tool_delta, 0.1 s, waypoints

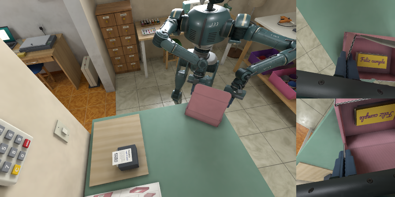R 248 758 641, -20 90 -38, 90 2 -43, 2. L 441 759 525, -22 91 -34, -81 2 58, 2. Base. Camera 1727, -6 78 63, 100 8 0

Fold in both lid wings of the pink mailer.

R502504500502500511498 L498504501503505489498 B500500500
